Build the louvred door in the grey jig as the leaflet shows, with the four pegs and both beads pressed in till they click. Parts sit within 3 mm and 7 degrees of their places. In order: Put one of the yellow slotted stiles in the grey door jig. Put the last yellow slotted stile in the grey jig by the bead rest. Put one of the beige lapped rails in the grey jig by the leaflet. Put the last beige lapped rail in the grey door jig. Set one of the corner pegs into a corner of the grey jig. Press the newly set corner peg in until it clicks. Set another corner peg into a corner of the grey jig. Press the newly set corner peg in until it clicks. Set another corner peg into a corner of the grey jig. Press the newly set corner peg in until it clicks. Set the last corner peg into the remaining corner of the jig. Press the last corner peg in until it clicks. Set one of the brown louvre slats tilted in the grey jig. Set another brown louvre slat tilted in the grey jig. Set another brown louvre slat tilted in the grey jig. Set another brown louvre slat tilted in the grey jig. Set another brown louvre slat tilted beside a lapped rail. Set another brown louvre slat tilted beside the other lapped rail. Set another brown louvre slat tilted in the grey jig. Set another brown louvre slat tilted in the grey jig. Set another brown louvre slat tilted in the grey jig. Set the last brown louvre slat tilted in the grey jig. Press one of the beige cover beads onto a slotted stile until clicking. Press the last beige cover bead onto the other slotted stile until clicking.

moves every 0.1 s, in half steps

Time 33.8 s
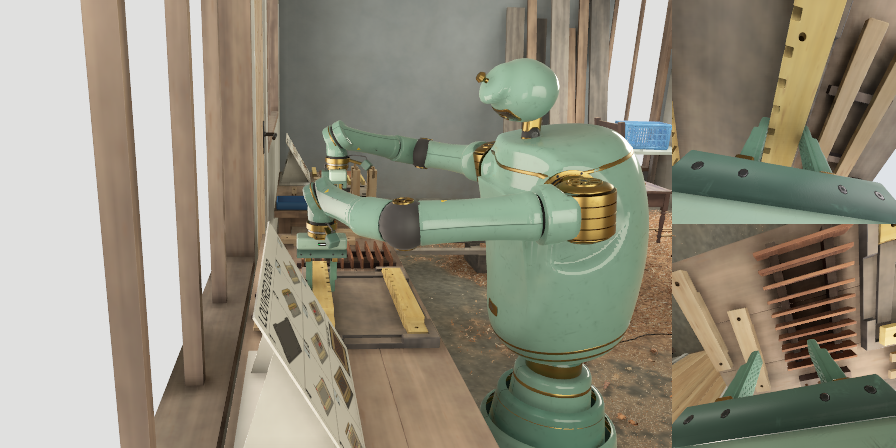C515 R501605666500600500506500400064e567566694 L493627569500600499400500493040e532570508

hold
hold
L502502500
L502508502
L502514502502500500500
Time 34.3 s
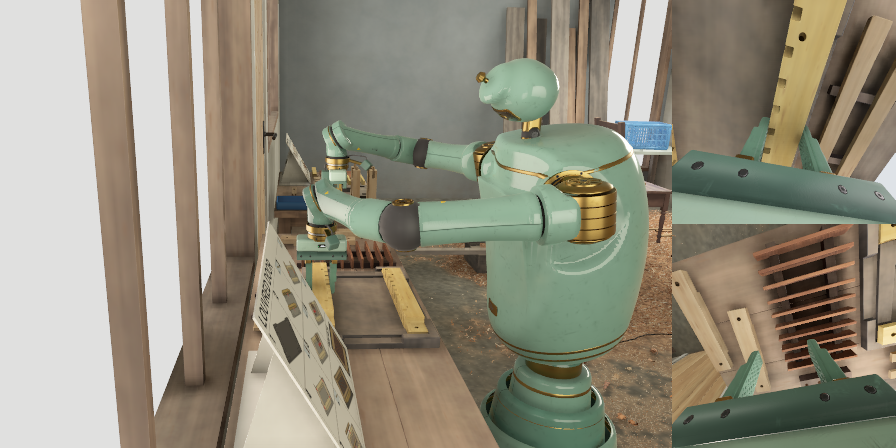C515 R501605666500600500506500400064e567566694 L493629569500600499400500493040e532571509

L502516500
L500514500
L500512500
hold
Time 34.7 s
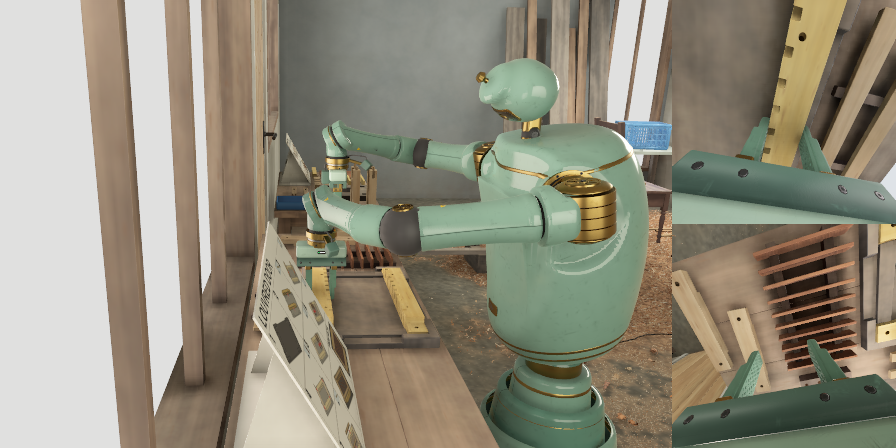C515 R501605666500600500506500400064e567566694 L493632569500600500400500493040e532573509

hold
hold
R502486502 L500498500500500500516
R504476511500500500490 L500496500
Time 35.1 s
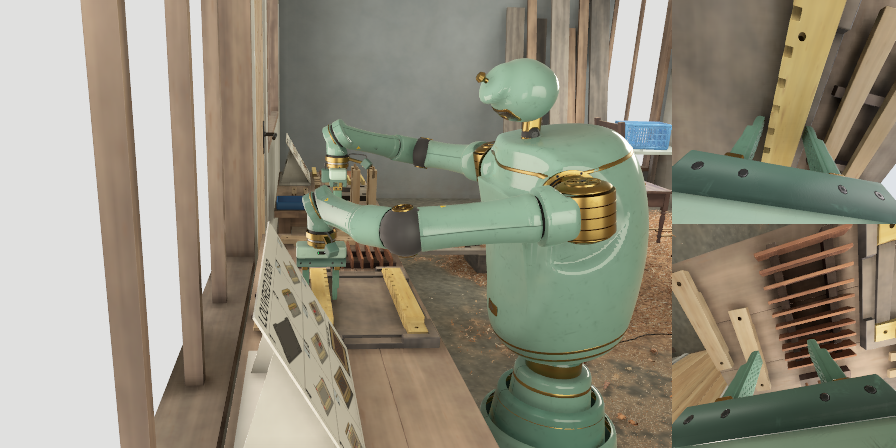C515 R501604666500600500506500400064e567565694 L493632569500600500400500493056e532573509

R509486538 L502484498
R514506568 L503468496
R514526584500498500500 L509450483
R514536588 L517442463
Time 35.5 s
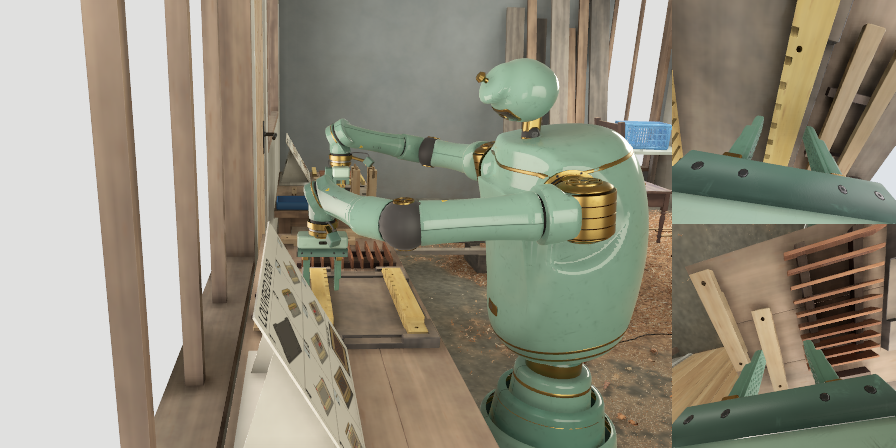C515 R503607681500600500507500400054e573565697 L494624567500600500400500493056e532569506

R516542587500498500500 L528454436
R516544587 L539472416
R516544587 L545486403
R516546585 L546492399
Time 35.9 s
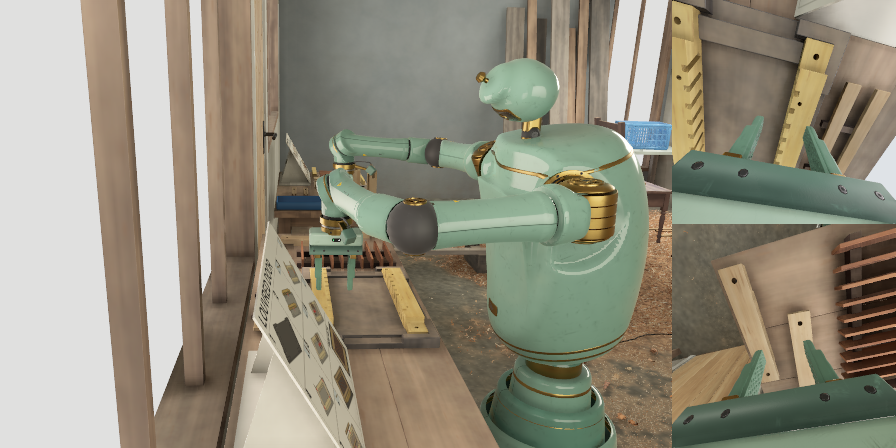C515 R507617699501600499507499400054e579566699 L502619549499600501400499493056e533565487

R514550578502498502500 L546494399e534500399
R510552563 L548494399e541502402
R507544538 L548494399
R503532515 L546492399
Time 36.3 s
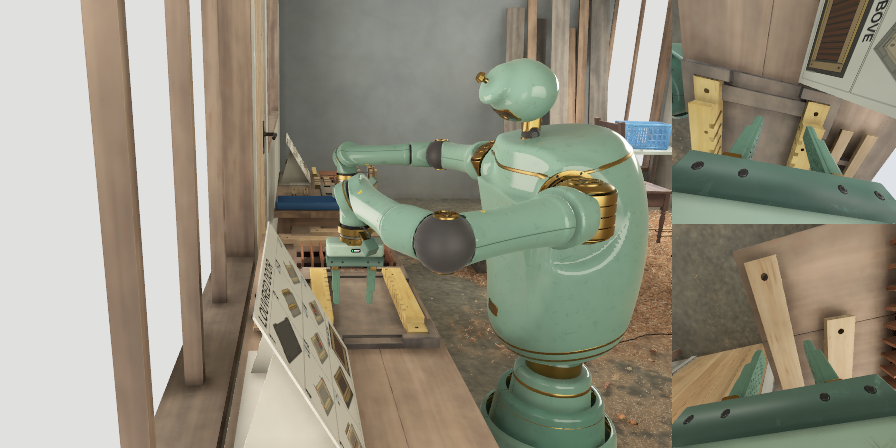C515 R509627711500600499508499400054e581567700 L511617527499600501400499493056e542565465

R501518504 L546492399
L546494399
L548494399
L548494399
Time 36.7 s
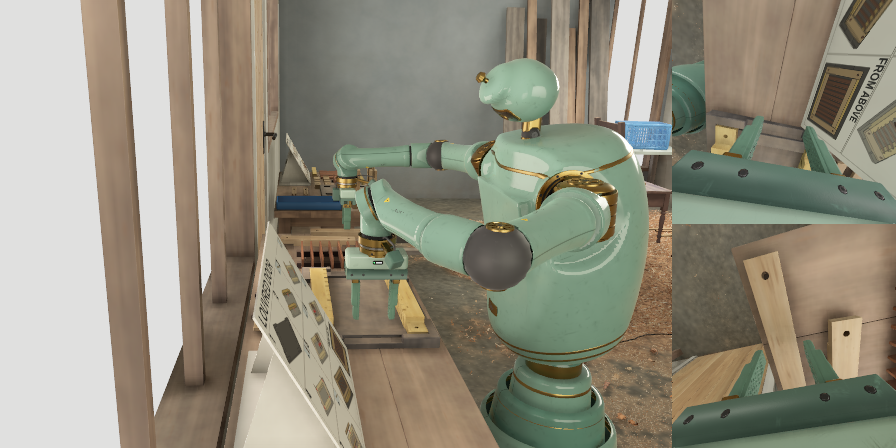C515 R509629711500600500508500400054e581568700 L521616506499600501400499493056e557564447

L548494399
R500498498 L546494399
L546494399
L545496401
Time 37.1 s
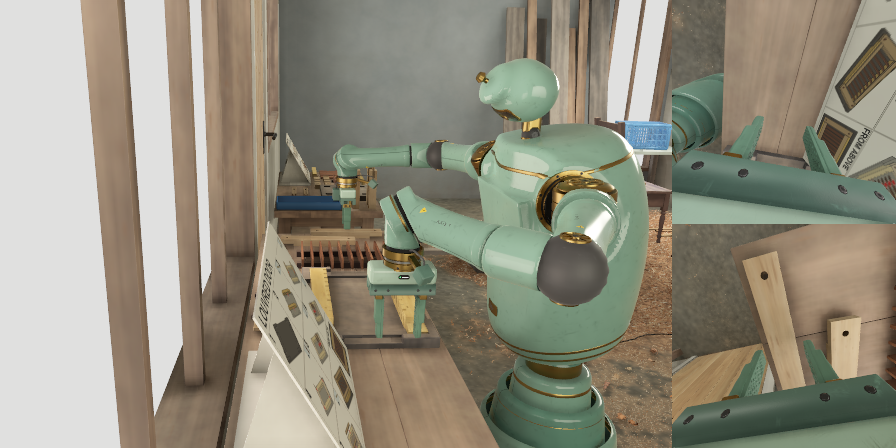C515 R509629711500600500508500400054e581567700 L530615485499600501400499493056e577563433

L545502405
L541510414
L527522442
L513528474
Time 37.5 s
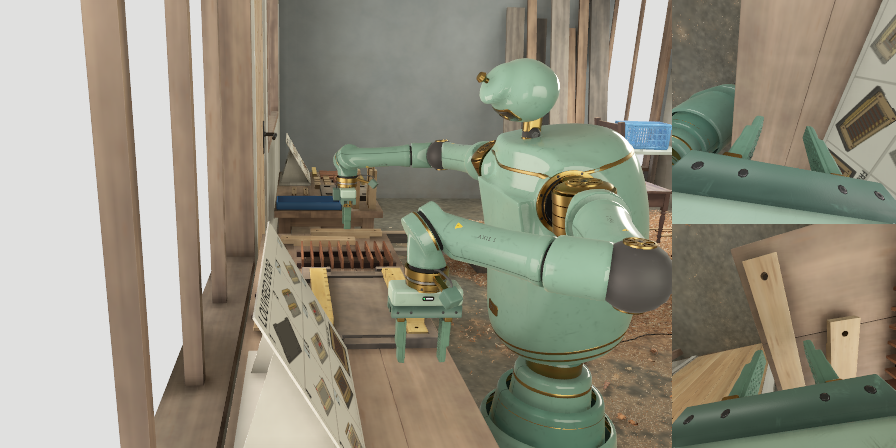C515 R509628711500600500508500400054e581567700 L537618470500600500400500493056e594563427

L503518493
L500506498
hold
hold
R500506502
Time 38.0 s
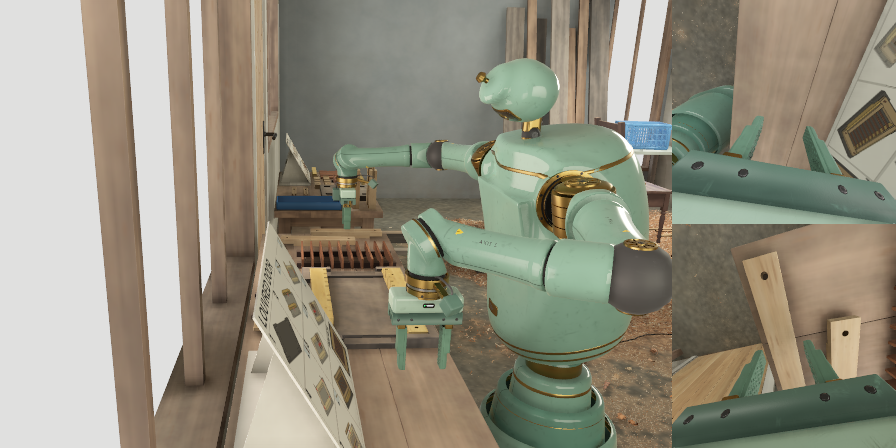C515 R509629711500600500508500400054e581567700 L537620469500600500400500493056e595563427

R502516502498500500500
R502524500
R500526500
R500524500
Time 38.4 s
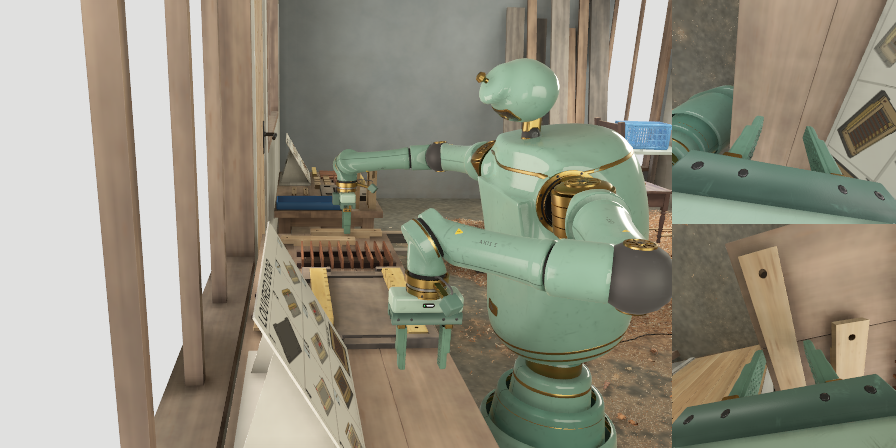C515 R508633711500600499508499400054e580569700 L537620469500600500400500493056e595563427

R502520500
hold
hold
hold
R500500500
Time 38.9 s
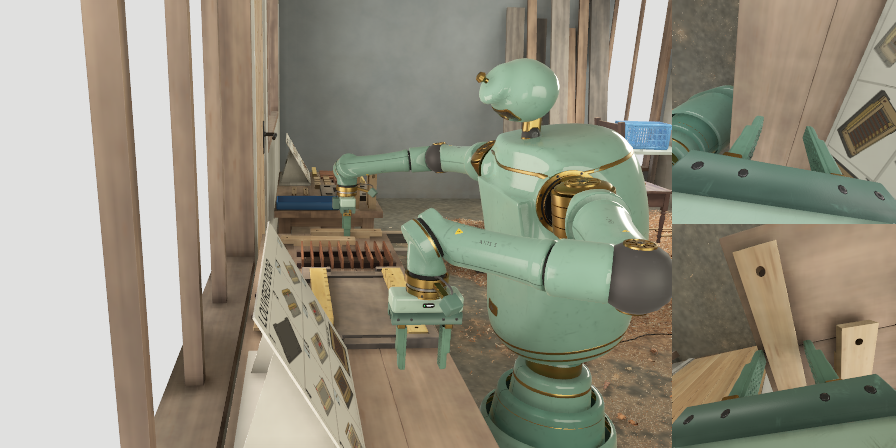C515 R509636711500600499508499400054e580569700 L537619469500600500400500493056e595563427

R500500500500500500460
R500500500500500500460
R500498500500500500460
R500498500500500500490
R502498500500500500490
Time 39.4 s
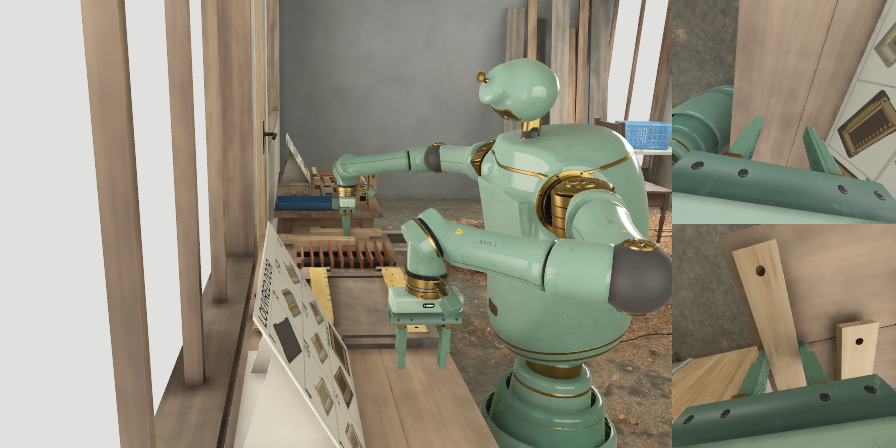C515 R509636711500600499508499400040e580570699 L537620469500600500400500493056e595563427

R502498500500500500490
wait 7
R502496498
hold
hold
hold
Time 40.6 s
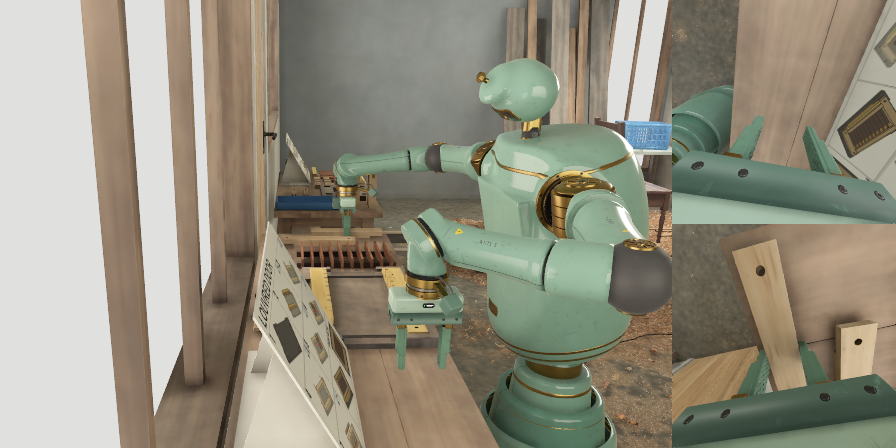C515 R509636711500600499508499400040e580569700 L537619469500600500400500493056e595563427

R500482500
R501466496
R503452472
R504450446
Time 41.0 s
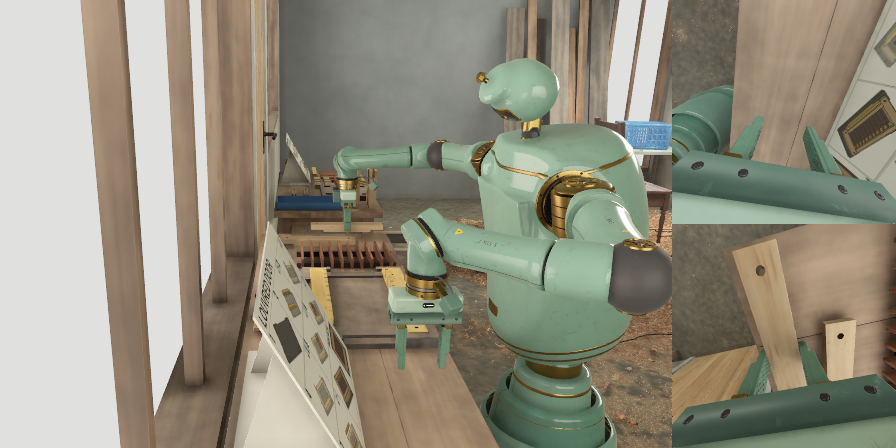C515 R509628707500600499508499400040e582568700 L537619469500600500400500493056e595563427

R507462420
R509480400
R509490392
R509494390
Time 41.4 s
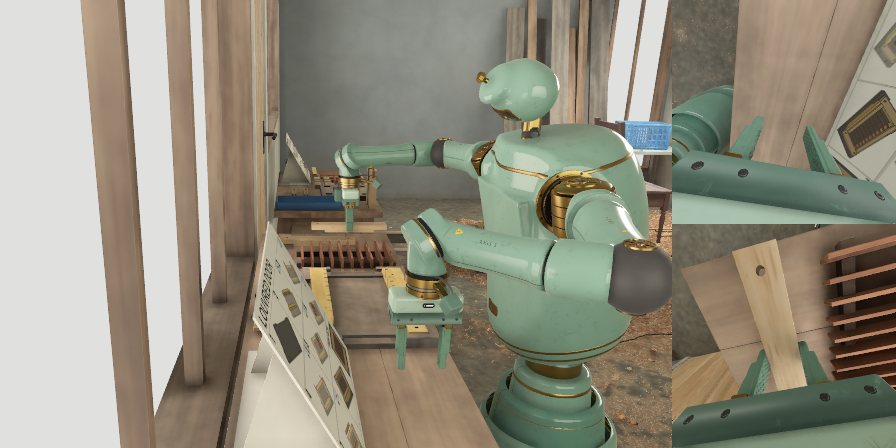C515 R510624686500600500508500400040e583566701 L537620469500600500400500493056e595563427

R509496388
R509496388
R509496388
R509496388e458512484
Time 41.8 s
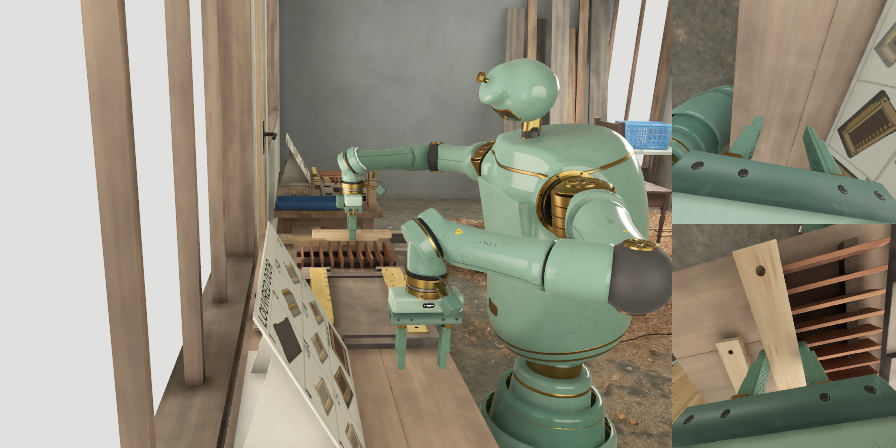C515 R512623663500600500508500400040e578569699 L537620469500600500400500493056e595563427

R507494389e449510478
R507494389
R509494390
R509494392
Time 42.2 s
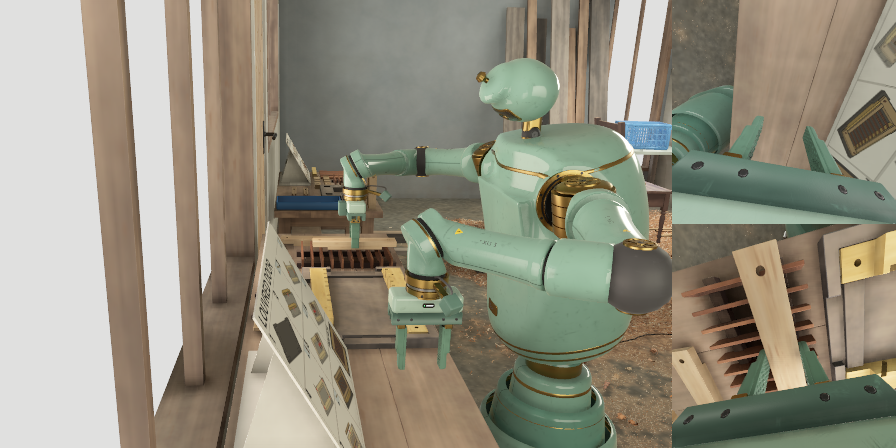C515 R513622639500600500508500400040e566572693 L537620469500600500400500493056e595563427

R509494392
R509496392
R509494392
R507494391
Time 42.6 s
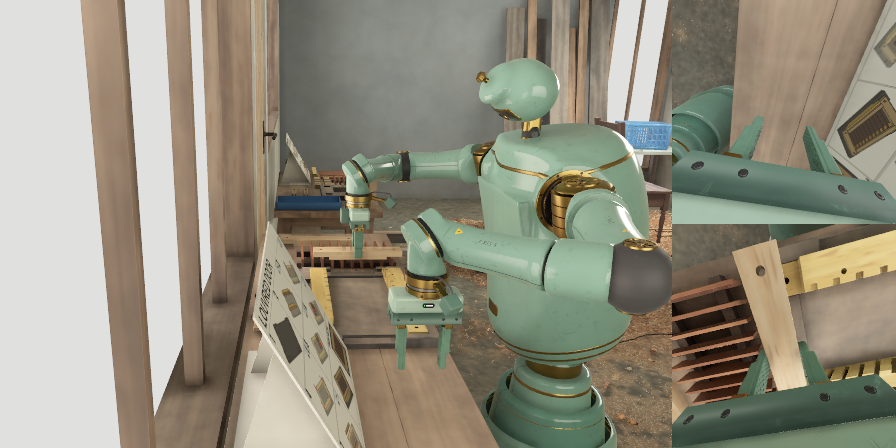C515 R515621616500600500508500400040e551574682 L537620469500600500400500493056e595563427

R507494391
R509494392
R509494392
R507494391e446500408
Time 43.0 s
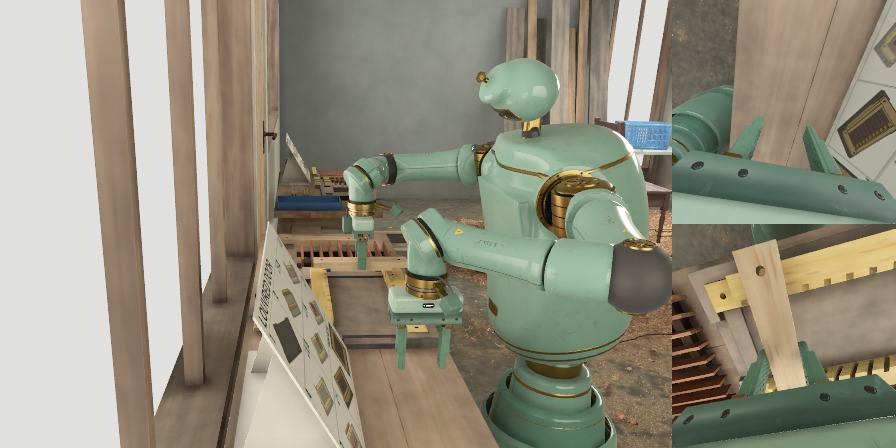C515 R516620592500600500508500400040e536573665 L537620469500600500400500493056e595563427

R507494391500498500500e453500404
R507494391e460496401
R509494392e468494400
R507494391e476496400
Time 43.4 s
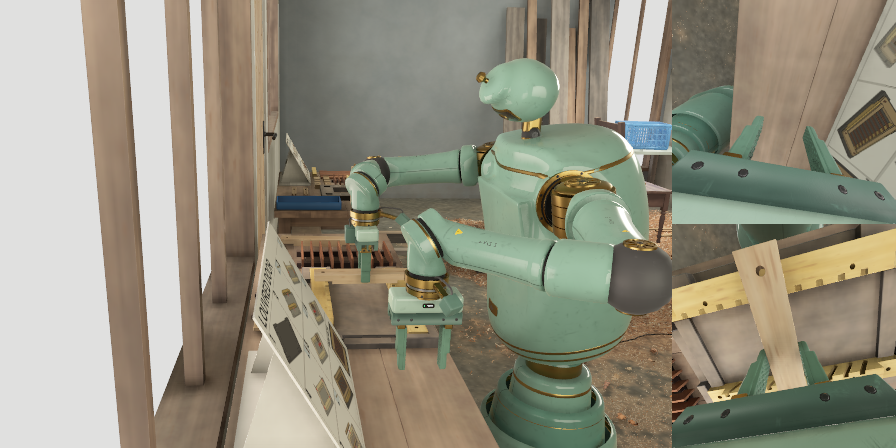C515 R518619568500600501509501400040e527572644 L537620469500600500400500493056e595563427

R507492391e485496397
R507494391e491496397
R507494391e500494396
R507494391498500502500e508496396
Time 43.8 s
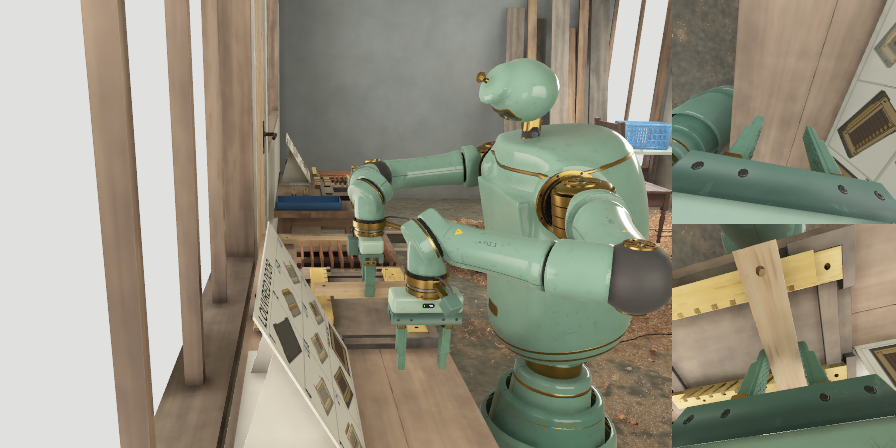C515 R519618545501600501509501400040e525571621 L537620469500600500400500493056e595563427

R506500395e515502399
R506510407e520510406
R501522439
R499528473
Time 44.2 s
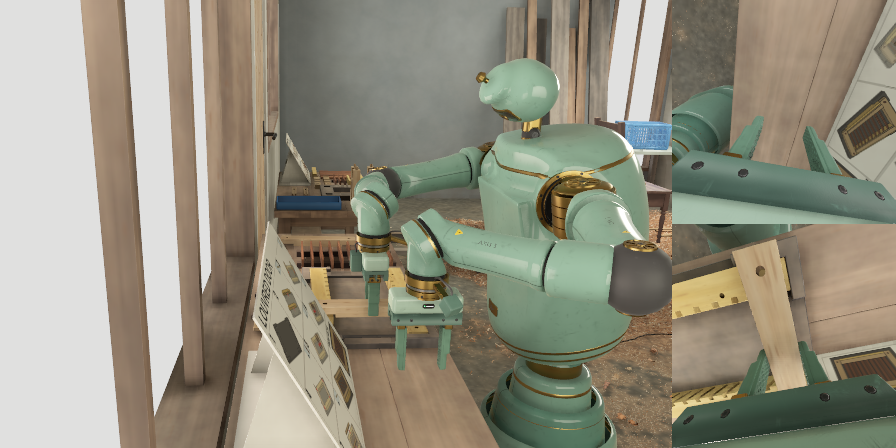C515 R520621528500600501509501400040e528572602 L537620469500600500400500493056e595563427

R499520494
hold
hold
hold
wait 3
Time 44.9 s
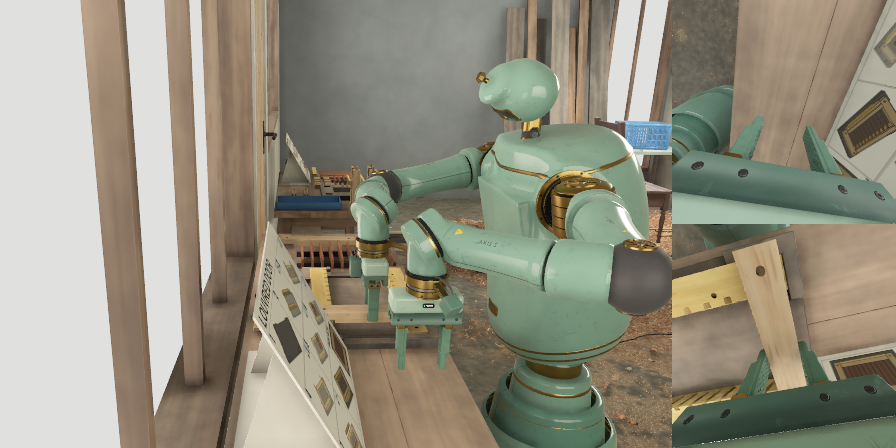C515 R520623528500600500509500400040e529574601 L537620469500600500400500493056e595563427

R501498496
R502500492500502502500
R502508492
R500516498
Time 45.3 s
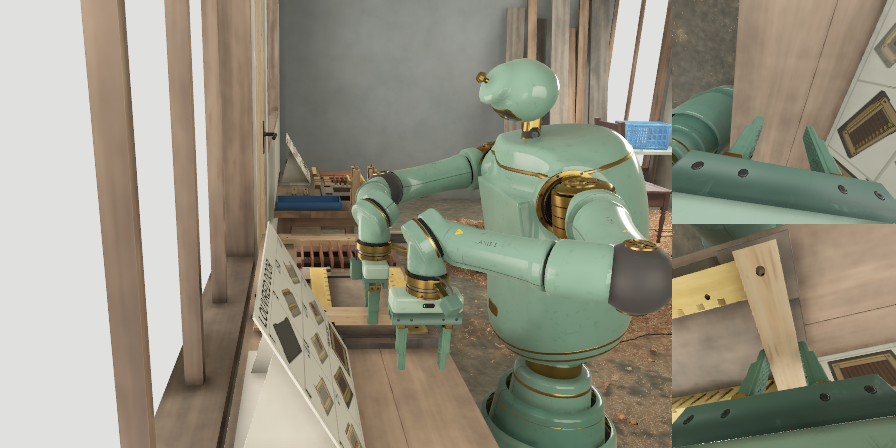C515 R520625527499600500508500400040e529574600 L537620469500600500400500493056e595563427

R501520504
R501520506
R502518502
R502516500
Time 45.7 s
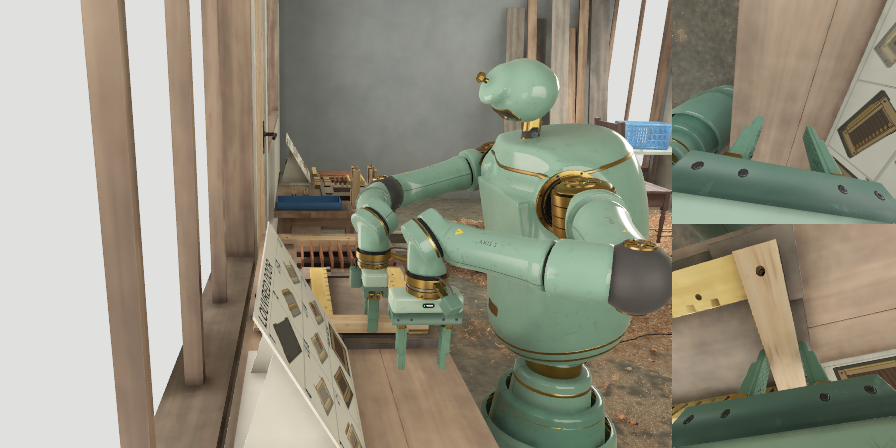C515 R520629527499600500508500400040e530577600 L537620469500600500400500493056e595563427

R502510500
hold
hold
R500500502500500500516
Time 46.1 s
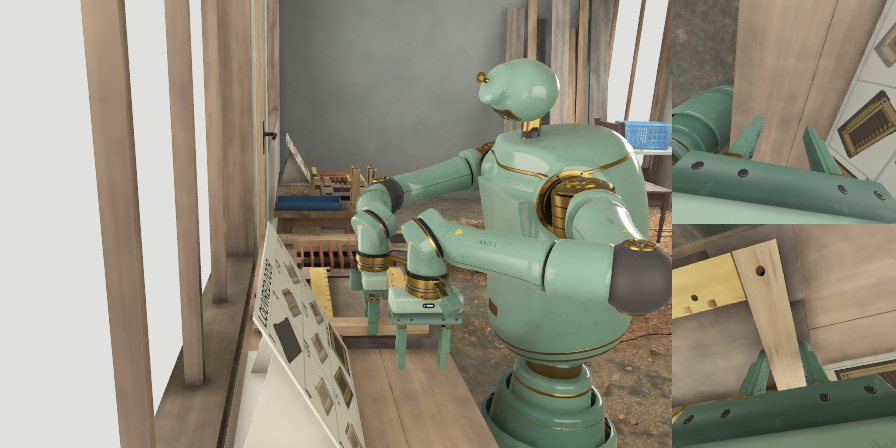C515 R520630527500600500508500400040e530578600 L537620469500600500400500493056e595563427

hold
hold
hold
R502494498
R502480500
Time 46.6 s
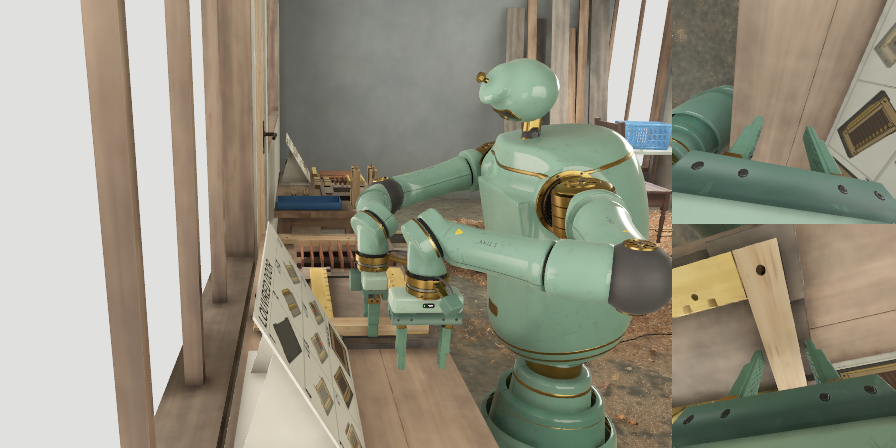C515 R520630527500600500508500400056e530578600 L537620469500600500400500493056e595563427

R499464504
R495452524
R491446547
R485462577
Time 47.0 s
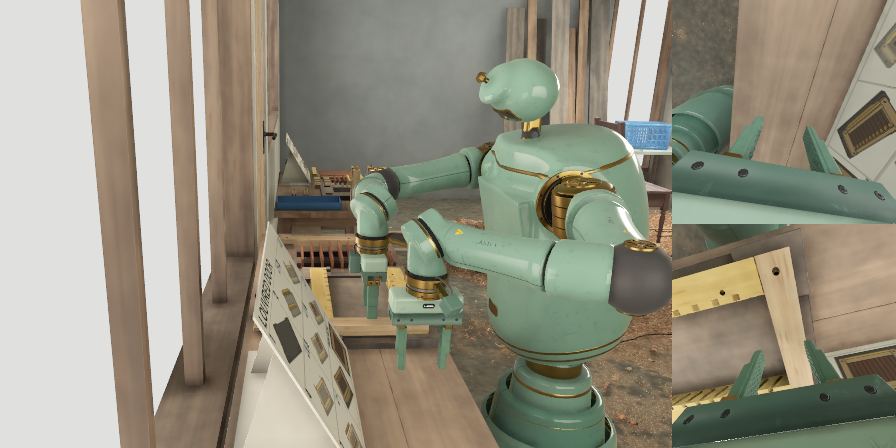C515 R519621532499600499508499400056e527572606 L537620469500600500400500493056e595563427

R481482600e482496596
R479496612500502498500e488508604
R478502614e496508607
R479504612e504506605
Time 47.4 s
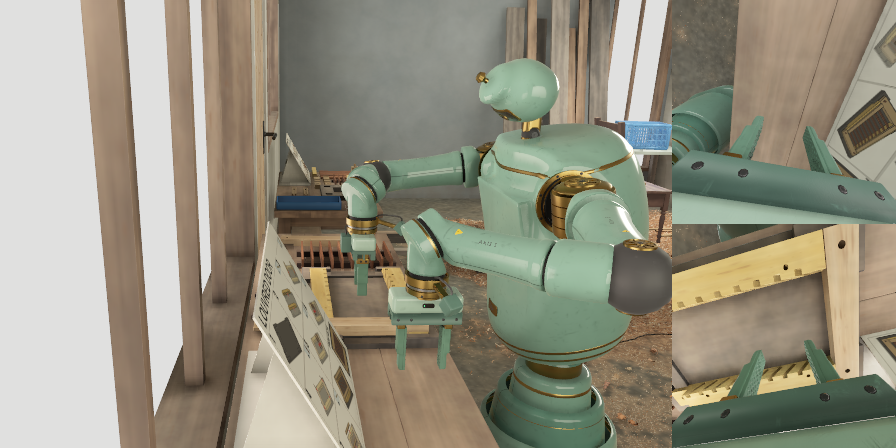C515 R514619554499600499507499400056e525572628 L537620469500600500400500493056e595563427

R481504612e513506602
R480504614502502498500e520506599
R478504614e526506597
R479504612e531506593
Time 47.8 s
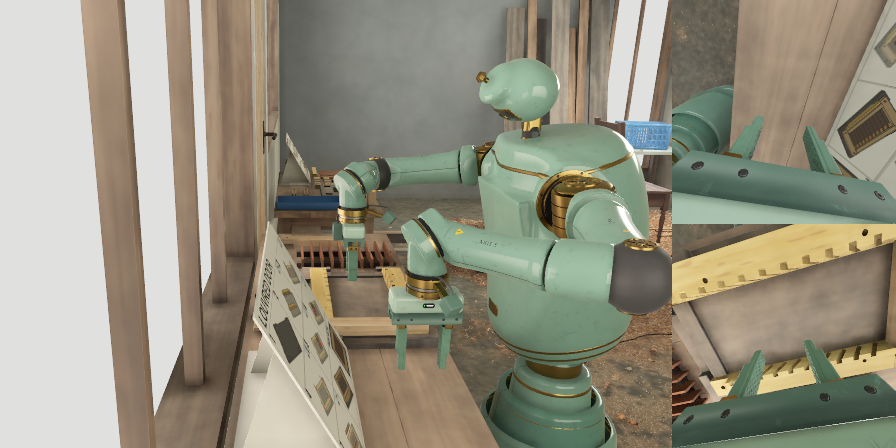C515 R509619578499600499506499400056e529573649 L537620469500600500400500493056e595563427

R479502612e538506591
R478504614502502500500
R479502612
R479504612
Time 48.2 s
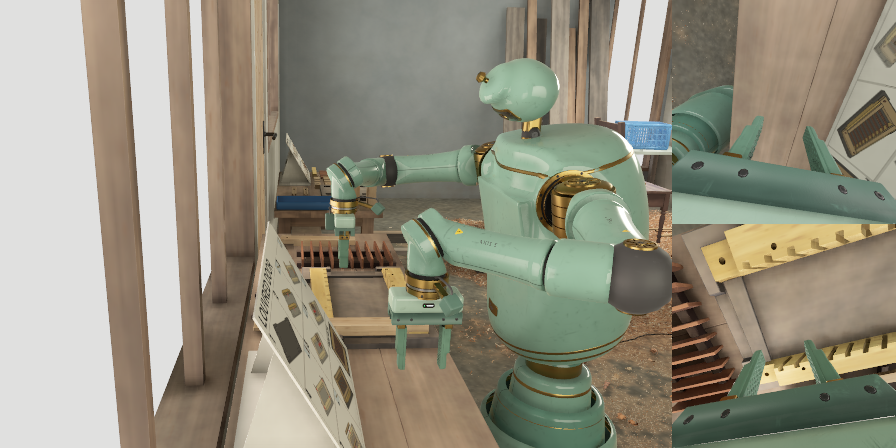C515 R505620602499600499506499400056e538574668 L537619469500600500400500493056e595563427

R477502612500502498500
R477502612e550504558
R479502610502502500500e547504550
R479502610
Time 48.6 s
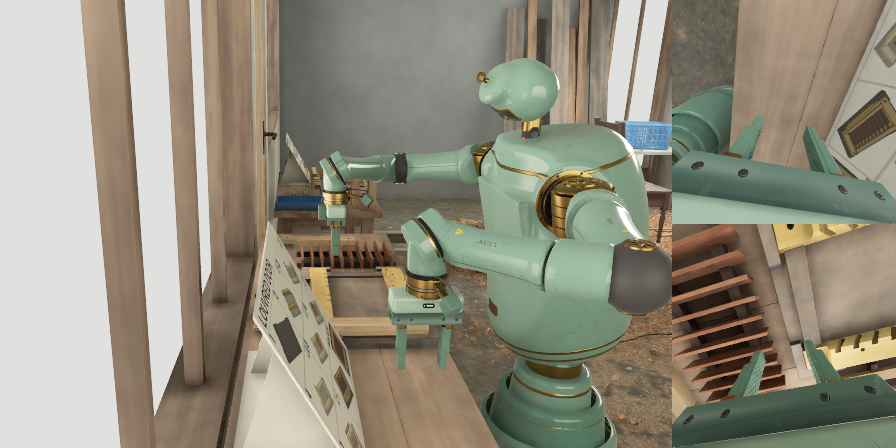C515 R500621626500600499505499400056e549575681 L537620469500600500400500493056e595563427

R477502610
R477502610
R477502612500502500500
R477500612
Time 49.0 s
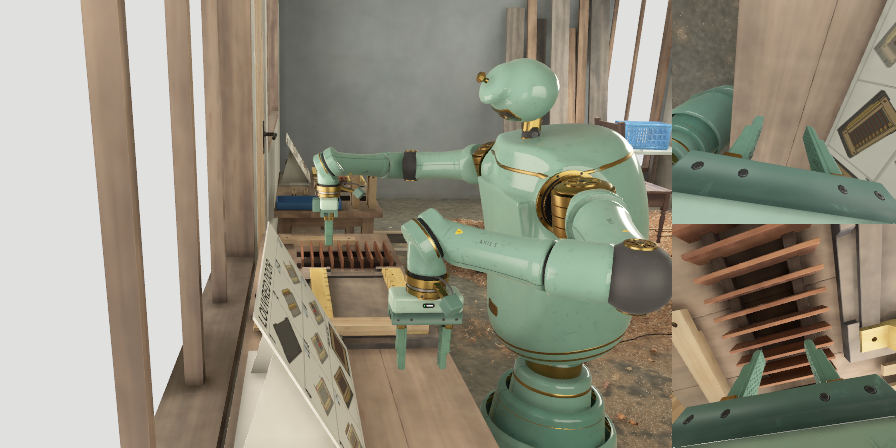C515 R495622650500600499504499400056e558574688 L537620469500600500400500493056e595563427

R477502610502502502500
R477502610
R477502610502502500500
R478508606502502500500
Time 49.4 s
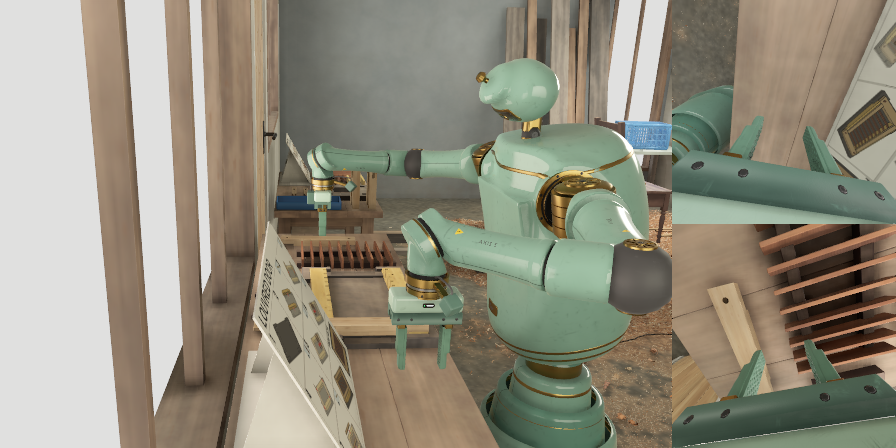C515 R490622674500600499503499400056e561573690 L537619469500600500400500493056e595563427

R480516594
R486526561
R492530529
R497520507
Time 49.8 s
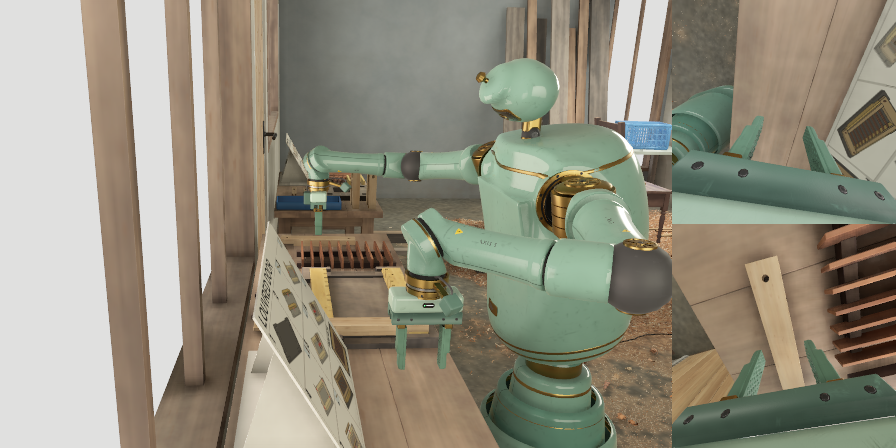C515 R487627688500600499502499400056e560575689 L537620469500600500400500493056e595563427

hold
R500500498
hold
hold
hold
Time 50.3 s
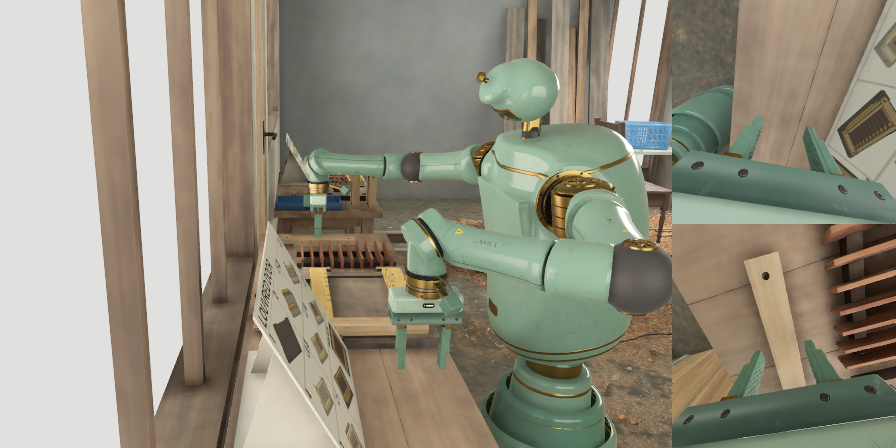C515 R487629688500600500502500400056e560575689 L537620469500600500400500493056e595563427

R500512500
R500526500500500502500
R500532500
R502530500
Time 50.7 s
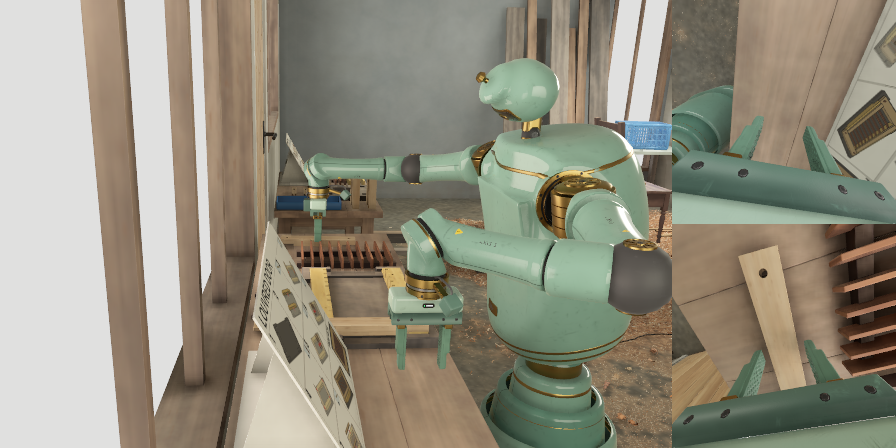C515 R487633688499600500502500400056e561577689 L537620469500600500400500493056e595563427

R500518500
hold
hold
R502498500
R502498500500500500460
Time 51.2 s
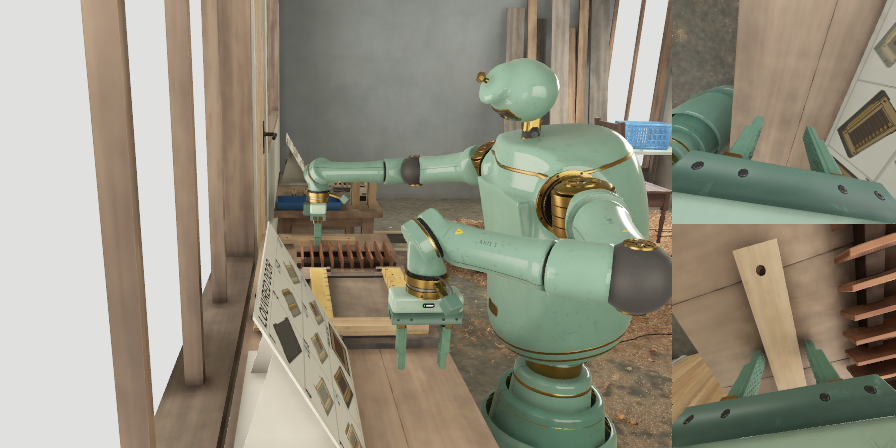C515 R487636688499600500502500400056e561578689 L537620469500600500400500493056e595563427

R502498500500500500460
R500498500500500500460
R500498500500500500490
R500498500500500500490
R502498500500500500490
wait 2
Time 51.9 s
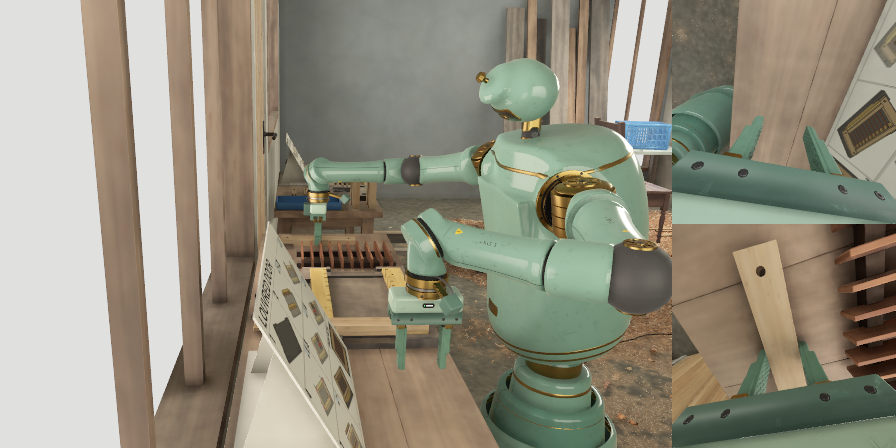C515 R487636688499600500502500400040e561578689 L537620469500600500400500493056e595563427

hold
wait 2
R500484498
R501468496
R507452487
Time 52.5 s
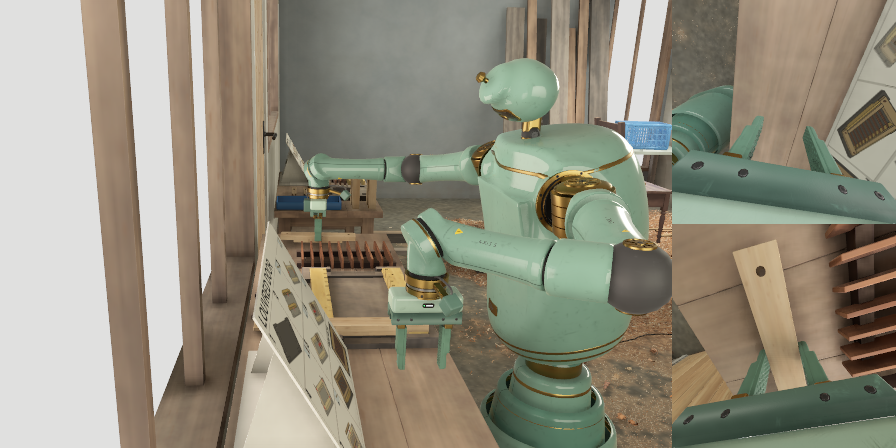C515 R487631688499600500502500400040e561577689 L537620469500600500400500493056e595563427

R512442470
R521452443
R530468420498498500500
R536484407
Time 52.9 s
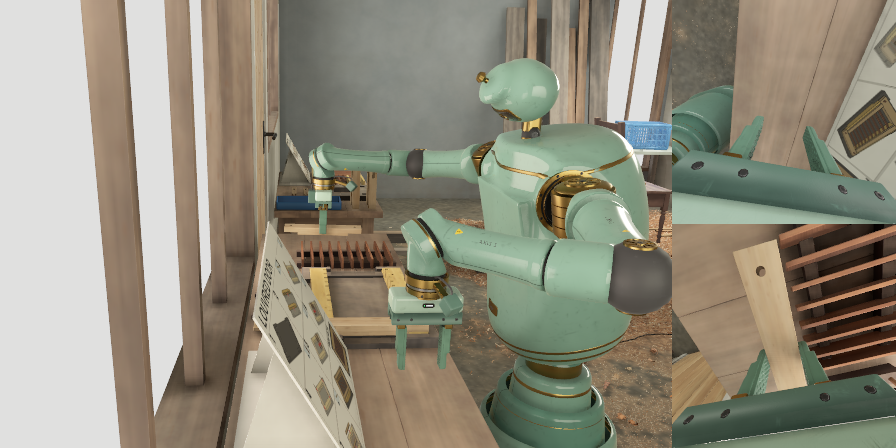C515 R491622675498600500503500400040e563573692 L537620469500600500400500493056e595563427

R537490403498498498500
R535492401498496498500
R536492399
R538492399
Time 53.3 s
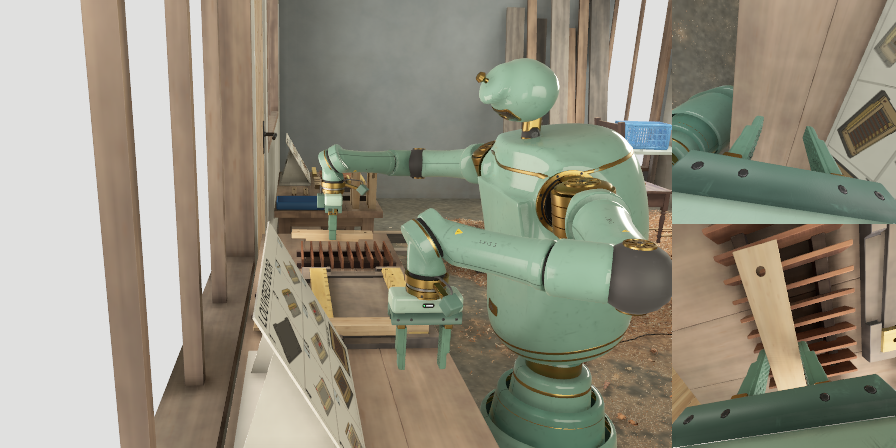C515 R499621654498600500504500400040e563573691 L537620469500600500400500493056e595563427

R538492399498498498500
R535492401500496500500
R535492401500496500500
R537492401
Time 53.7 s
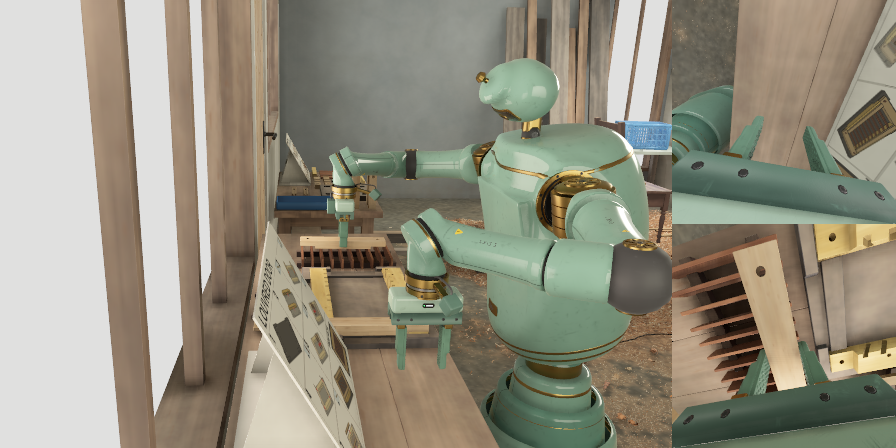C515 R506619633498600500506500400040e557573687 L537620469500600500400500493056e595563427

R535494403498498498500
R532500408498496500500
R530510418
R520520447
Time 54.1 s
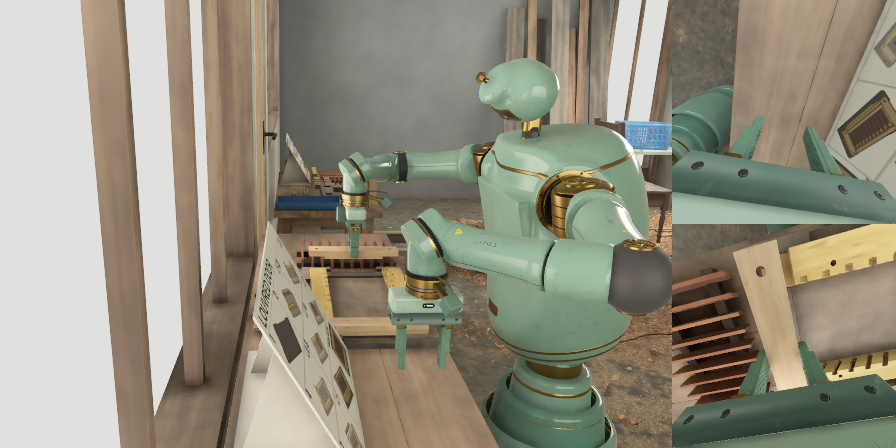C515 R512620614498600500508500400040e548574680 L537620469500600500400500493056e595563427

R510524478
R503518494
hold
hold
hold
